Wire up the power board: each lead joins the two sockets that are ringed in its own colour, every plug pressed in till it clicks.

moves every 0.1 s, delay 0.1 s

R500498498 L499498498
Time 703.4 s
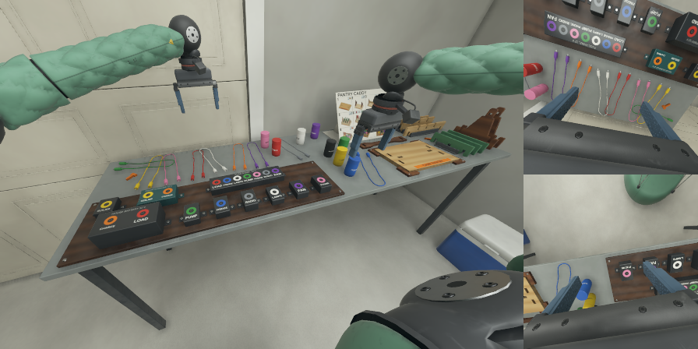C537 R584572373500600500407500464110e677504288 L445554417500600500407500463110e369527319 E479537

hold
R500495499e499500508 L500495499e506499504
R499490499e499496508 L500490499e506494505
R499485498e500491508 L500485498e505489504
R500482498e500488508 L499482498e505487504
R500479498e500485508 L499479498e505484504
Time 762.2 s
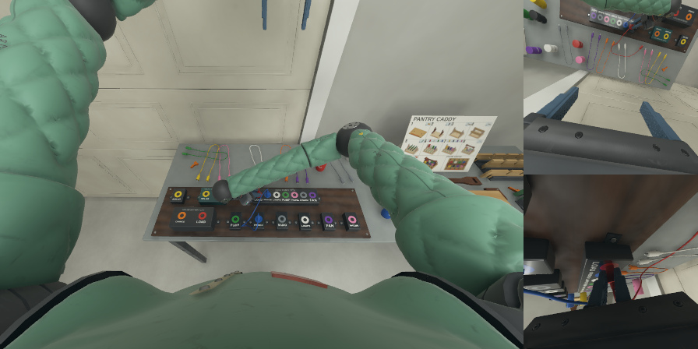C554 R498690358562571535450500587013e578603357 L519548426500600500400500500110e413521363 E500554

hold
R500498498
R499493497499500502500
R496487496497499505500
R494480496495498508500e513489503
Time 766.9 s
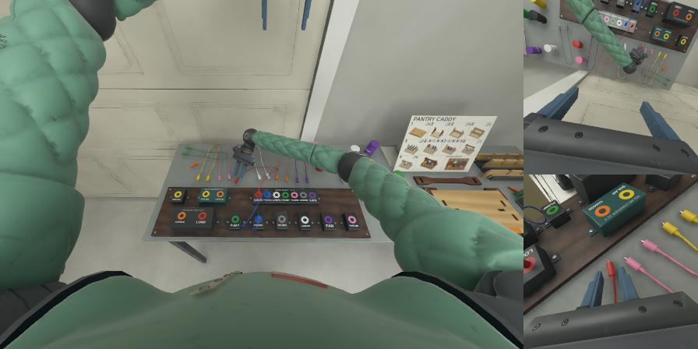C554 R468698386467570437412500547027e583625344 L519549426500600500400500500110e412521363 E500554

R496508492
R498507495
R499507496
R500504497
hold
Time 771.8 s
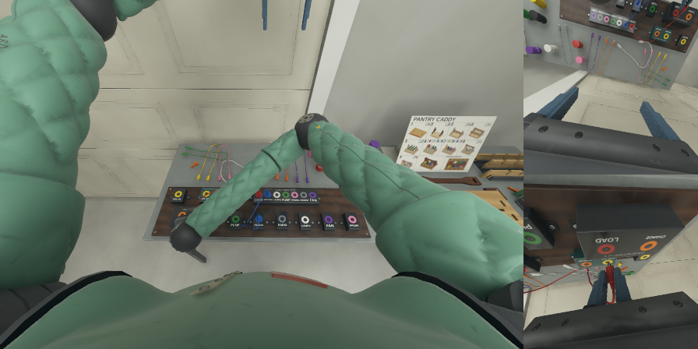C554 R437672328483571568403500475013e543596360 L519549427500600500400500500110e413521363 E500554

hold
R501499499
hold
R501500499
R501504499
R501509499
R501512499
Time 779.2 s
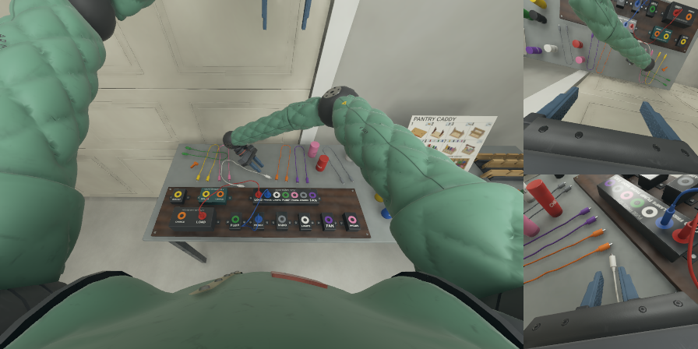C554 R502692395565571472460500408027e560579366 L519548426500600500400500500110e413521363 E500554

R516513490500504500500
R516513490500504500500
R515512491500503501500e504512497
R510509494
R507507496500501500500
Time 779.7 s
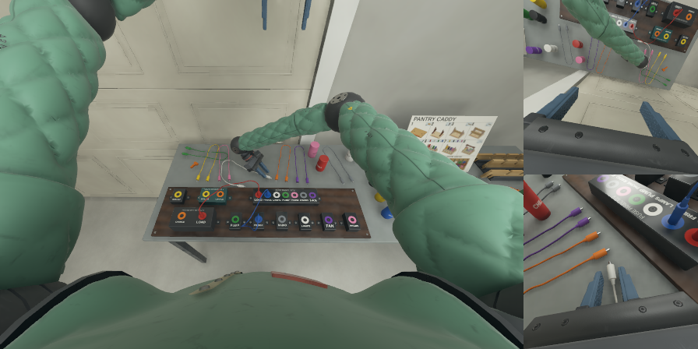C554 R509700391563571469456500410027e565583365 L519549426500600500400500500110e412521363 E500554

R504508497
R504507497
R502504498
hold
hold
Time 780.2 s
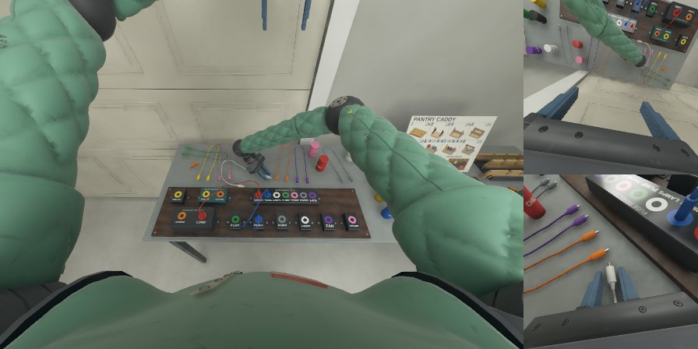C554 R510703390563571468455500411027e566585364 L519549426500600500400500500110e412521363 E500554

R501500499500500500473
hold
hold
hold
hold
hold
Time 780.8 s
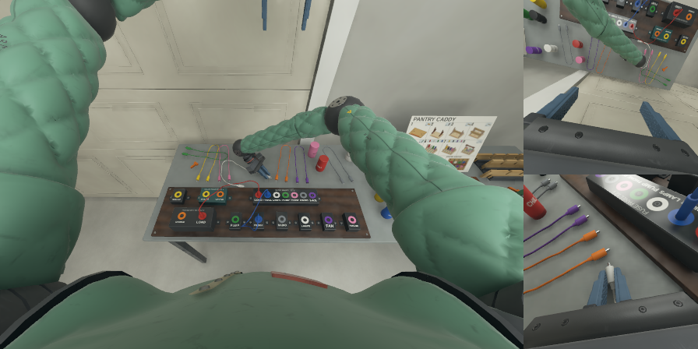C554 R510703391564570468455500411013e565585364 L519549426500600500400500500110e412521363 E500554

R500495497500500501500
R500488497501500503500
R501476499502500504500
R503465499503500505500e518478504
R506456498503501507500e526470504
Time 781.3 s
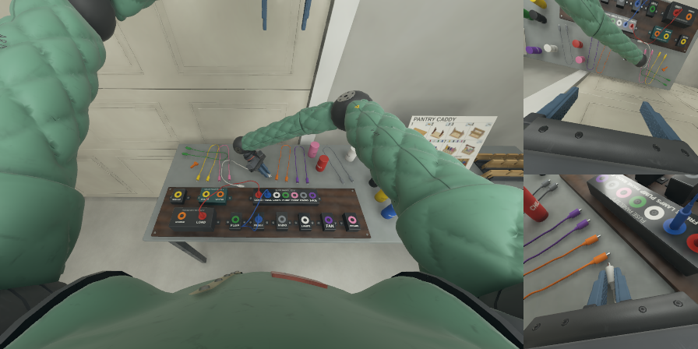C554 R510696390561573470455500411013e570581365 L519549426500600500400500500110e413521363 E500554

R510449496504501509500e534467503
R514448495504501509500e541467499
R517449494505501509500e543469496
R519449494504501509500e544469493
R519449494504501510500e545471490
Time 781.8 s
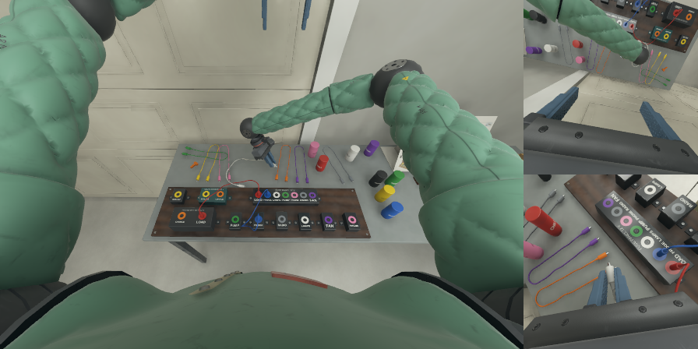C554 R517671388548584476454500411013e590561365 L519549426500600500400500500110e412521363 E500554

R519450494504500509500e543472488
R518450493505500509500e543474485
R518449493505501509500e542477483
R518449493505501509500e541479481
R518450494505501509500e540479479
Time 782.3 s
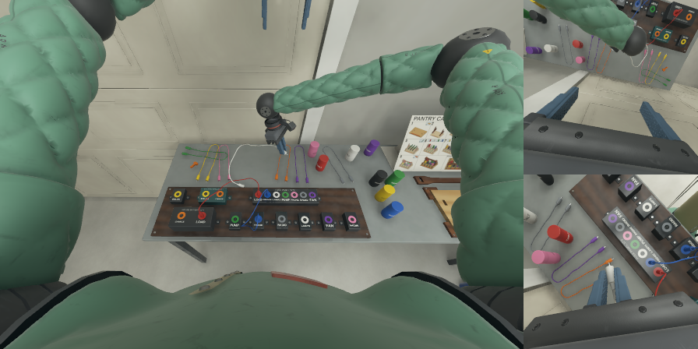C554 R527642385530594485454500411013e621541355 L519549426500600500400500500110e412521363 E500554

R518450493504501510500e538480477
R518450494504500510500
R518448494505500510500
R518449493505501509500
R518448493505501509500e534486471
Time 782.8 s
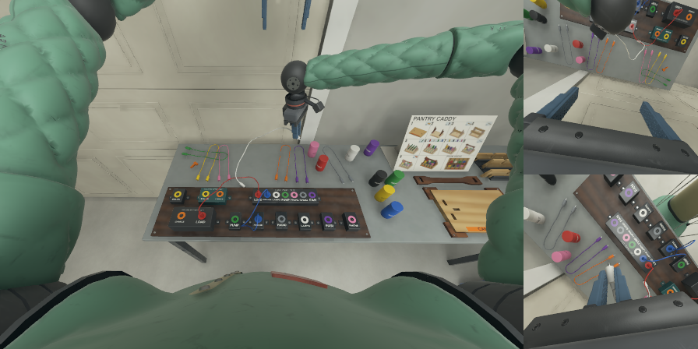C554 R536618383514599492453500412013e639531343 L519548426500600500400500500110e412521363 E500554

R517449493505500509500e533488470
R517449493505500510500e533491468
R515462495506501512500
R512483498508501514500
R504512498507501514500
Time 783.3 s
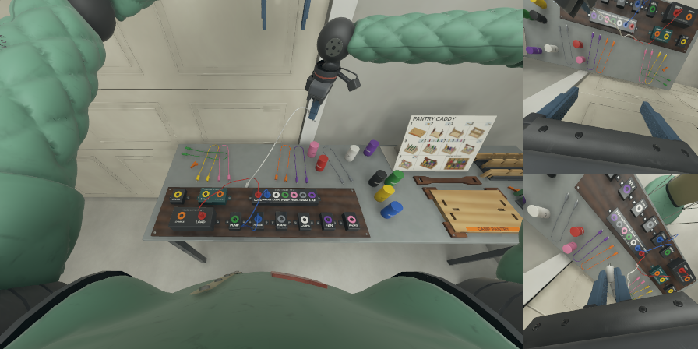C554 R545596381495600503452500412013e659525325 L518549426500600500400500500110e411521363 E500554

R495535498506501512500
R487548496506500510500e507531498
R482550490506500510500e502530501
R479549484506501510500e503532500
R479547481506501510500e502534500
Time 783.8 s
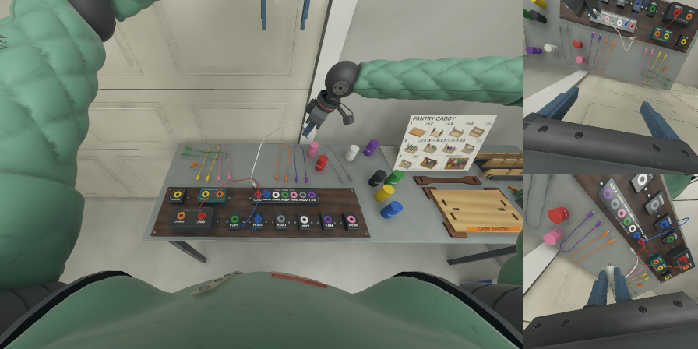C554 R541617378474596514451499413013e667539318 L518549427500600500400500500110e411521363 E500554

R479546480506500510500e501533501
R479545480506500510500
R479547480506501510500
R479546481506501510500
R478547480506500510500
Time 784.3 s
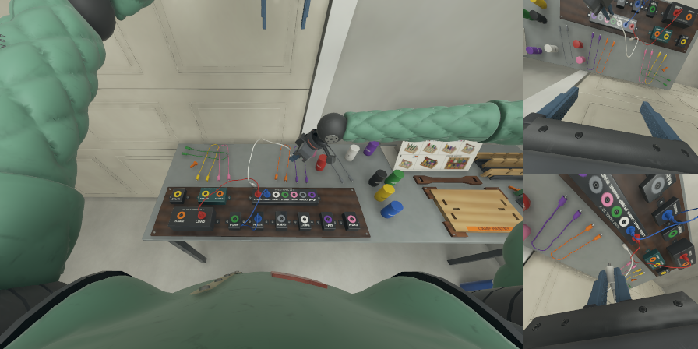C554 R531641369458588524450500413013e668555317 L518548427500600500400500500110e411521363 E500554

R479546481505500510500e494543498
R479547481505501510500e494545496
R481548482506501509500
R485546484506500508500
R490542490504500507500
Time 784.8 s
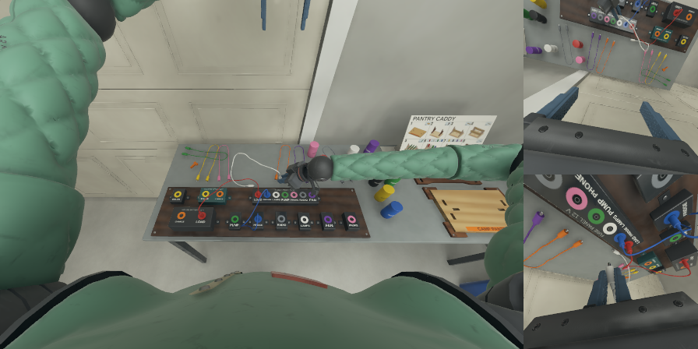C554 R521666360444577532450500413013e666580314 L518549427500600500400500500110e411521363 E500554

R495534495503501505500
R498525497502501503500
R499514499502500502500
R498506499501500501500
R499500499
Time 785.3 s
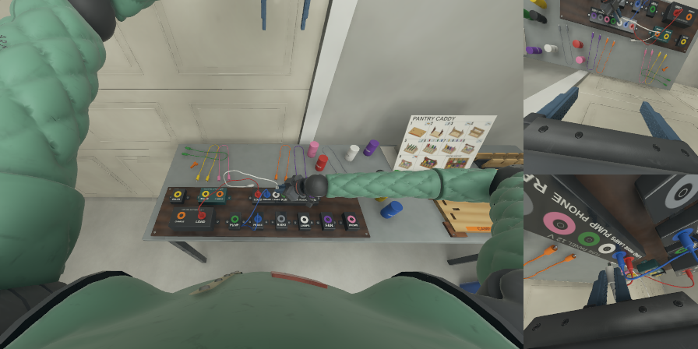C554 R519681358439571535450500414013e665596307 L518549427500600500400500500110e411521364 E500554

hold
hold
hold
R499499499
R497499499
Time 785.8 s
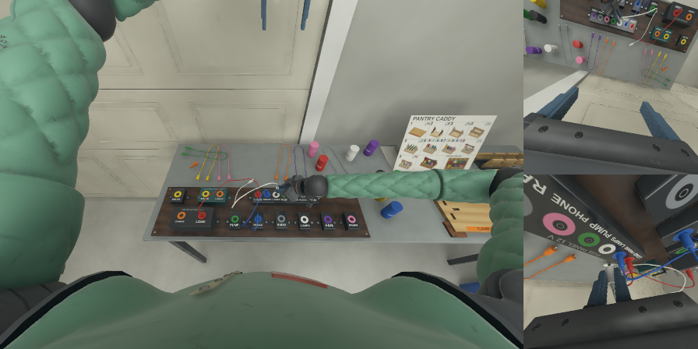C554 R519680358439571536449500414013e665596307 L518549427500600500400500500110e411521364 E500554

hold
hold
hold
hold
hold
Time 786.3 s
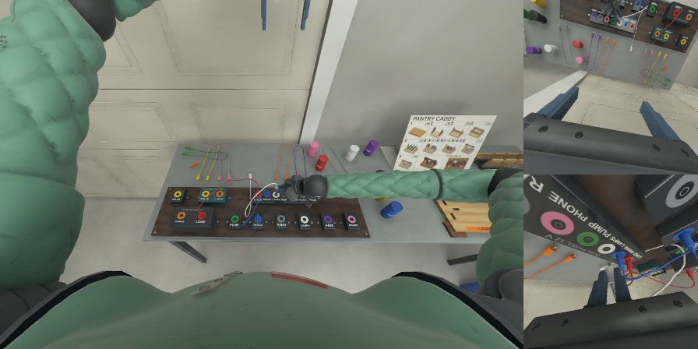C554 R518680358439571536449500414013e665596307 L518549427500600500400500500110e411521364 E500554

R499500499
R499505499
R499510499e495502506
R499513498
R499513498
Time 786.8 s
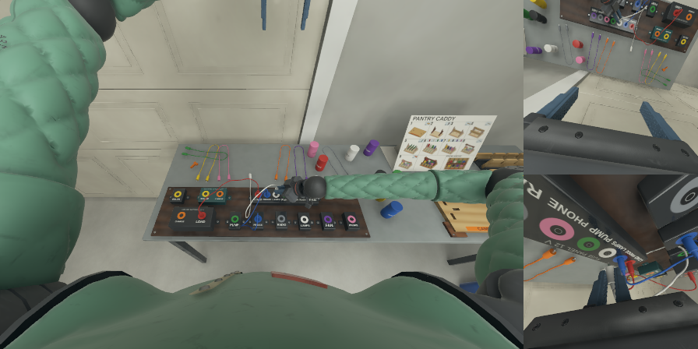C554 R518684359439571536449500414013e664598308 L518548427500600500400500500110e411521364 E500554

R499512498
R499509499
R499507499
R500508499
R500510499
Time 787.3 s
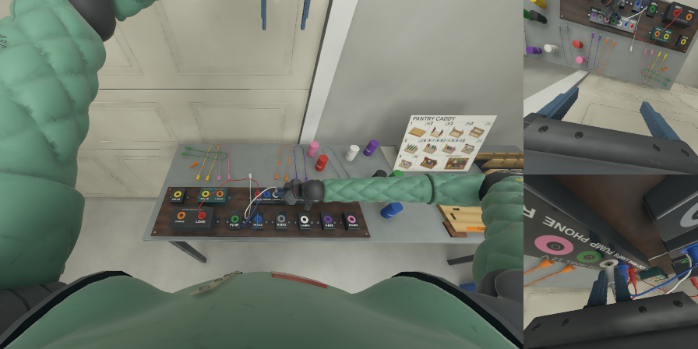C554 R518689359439570536450500414013e663601307 L518548427500600500400500500110e411521364 E500554

R499510499
R499509499
hold
hold
R499502499
R499499499
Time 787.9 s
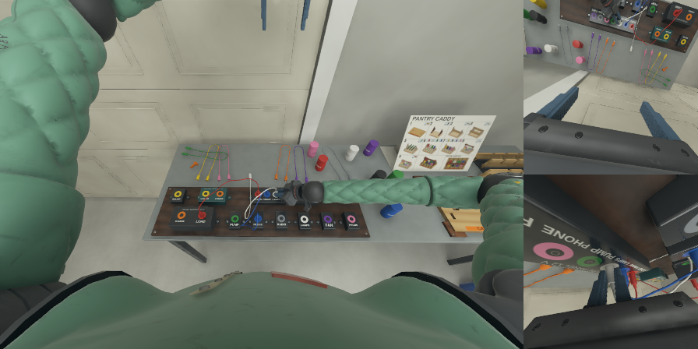C554 R518690359438570536450500414013e663602307 L518549427500600500400500500110e411521364 E500554

R499498499
hold
hold
hold
R499497499
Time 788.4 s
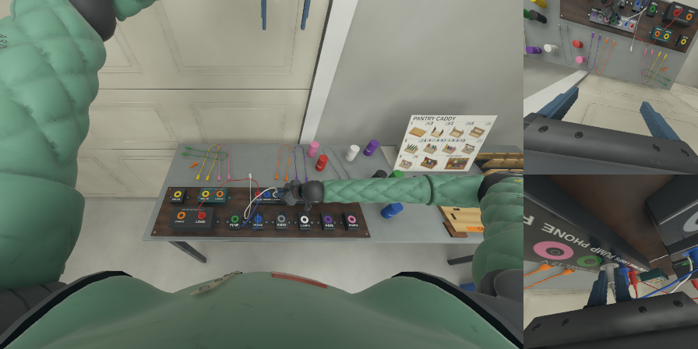C554 R518690358439571535449500414013e663601307 L518548427500600500400500500110e411521363 E500554

hold
hold
R499499499
hold
hold
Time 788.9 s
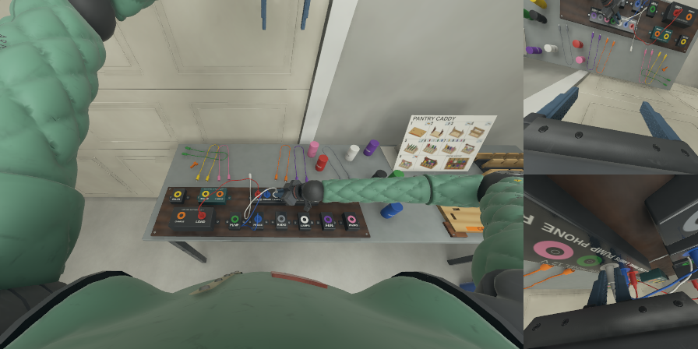C554 R518690358439571535449500414013e663601307 L518548427500600500400500500110e411521363 E500554

hold
R499499499500500500514
hold
hold
hold
R500497498500499499500
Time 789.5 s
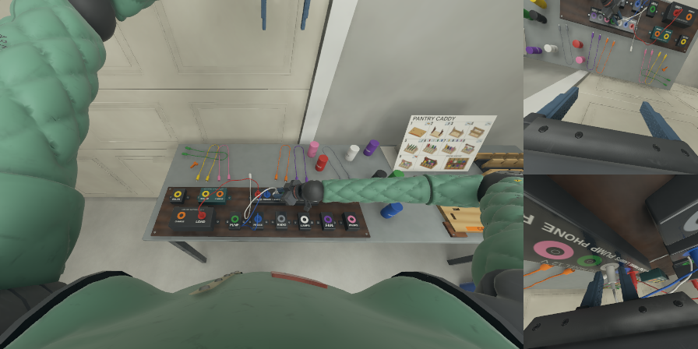C554 R518690359439571535449500414027e663601307 L518549427500600500400500500110e411521364 E500554

R501492497500497499500
R503487496499494497500
R505483496498490496500e500466521
R505479496497487494500e499460524
R505476495497485493500e496456526
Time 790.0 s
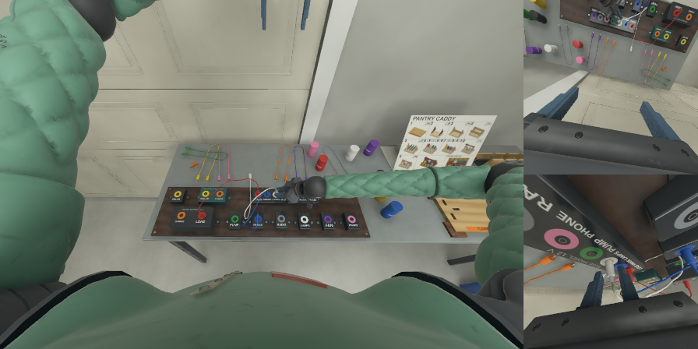C554 R520684358439574528459500409027e664589313 L518548427500600500400500500110e411521364 E500554

R503474496497483492500e492451530
R500476497498482492500
R496479500498482491500
R492481502498483491500
R490482504499483491500
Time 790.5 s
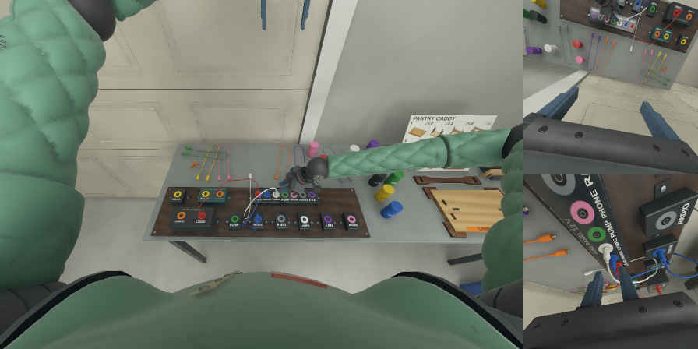C554 R521674357444582509485500401027e660570324 L518548427500600500400500500110e411521363 E500554

R488483505500482491500
R486484505500482491500
R485485506501483491500e465479530
R485487507501483491500e465482528
R484488507502483492500e465485526
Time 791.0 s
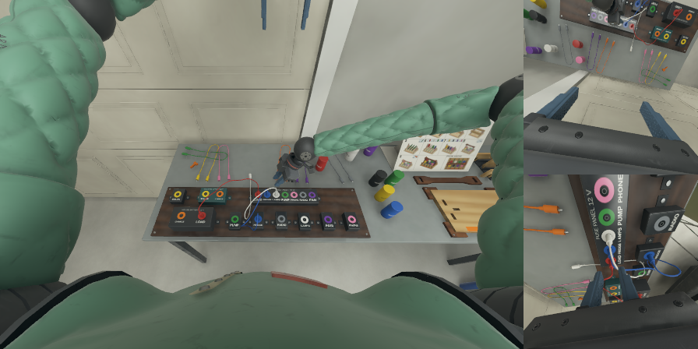C554 R516666360457590493516500401027e646554340 L518548426500600500400500500110e411521363 E500554

R483489508503483492500
R483493507503483492500
R483493509503483492500
R483496509504484492500
R482498508505484493500
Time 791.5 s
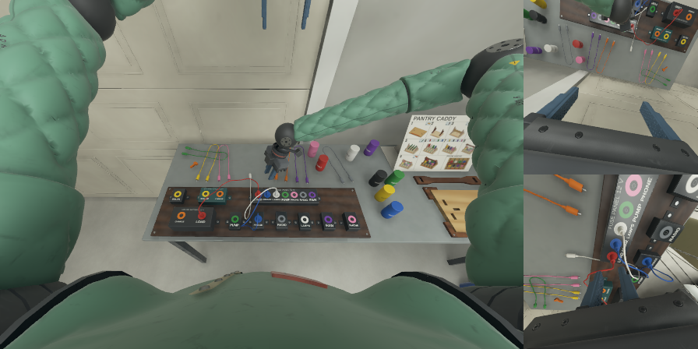C554 R508662365474596486546500411027e629545351 L518548426500600500400500500110e412521363 E500554

R481500509505483493500e461496519
R482503508505483493500e460497518
R483505508506483494500e461498516
R485508507506484494500e466503513
R485509508507483494500e467503512
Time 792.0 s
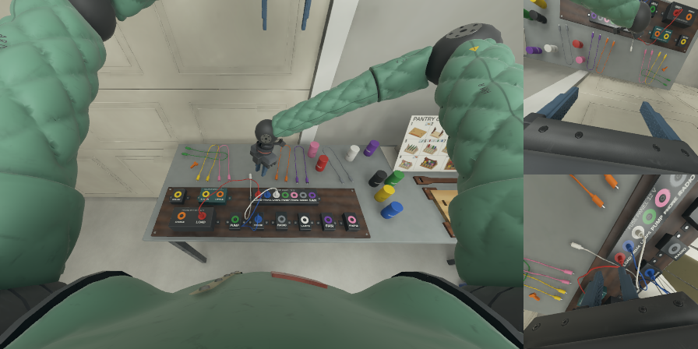C554 R499664370490599489571500429027e610542360 L519549426500600500400500500110e412521363 E500554

R486511507507483495500e466505511
R487511507507483496500
R487514506508483496500
R488514506508483496500
R488515505508483497500
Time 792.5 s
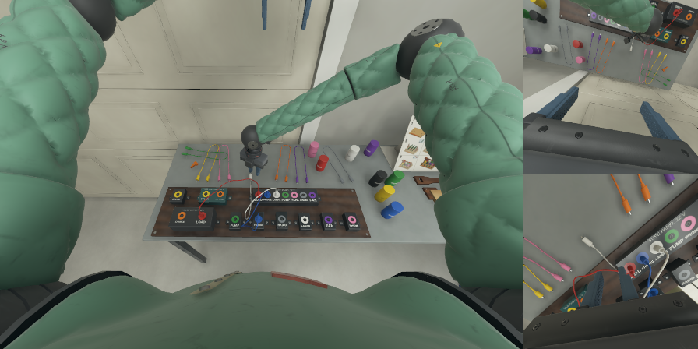C554 R491671374501600502590500457027e591542365 L519549426500600500400500500110e412521363 E500554

R489516505508484497500e485523504
R490518504509484498500e491530503
R492521503509483499500e489526502 Le507506503
R494521503508484499500e488521502
R497523501507486499500e497530500
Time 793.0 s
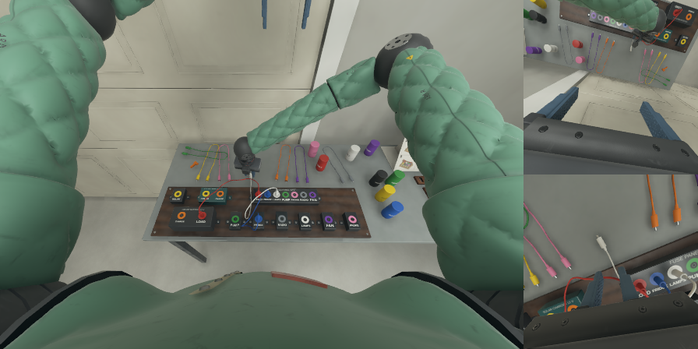C554 R486679377502599516599500484027e586549367 L519548426500600500400500500110e412521363 E500554

R499522499506488500500e505535498 Le507503502
R501517498505491500500e503525498
R501509499503495500500e500512499
hold
hold
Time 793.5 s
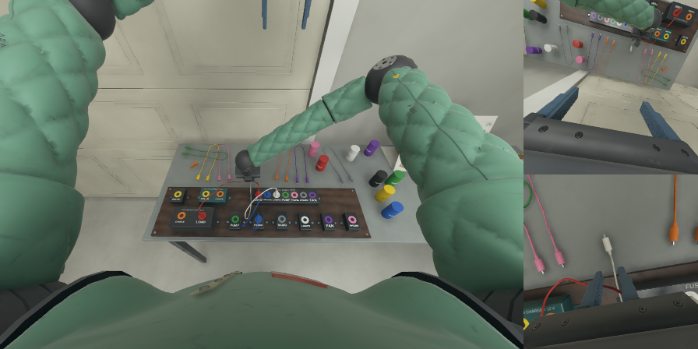C554 R486690378499597525600500503027e586560366 L519548426500600500400500500110e412521363 E500554

hold
hold
R500499499
hold
R501499499
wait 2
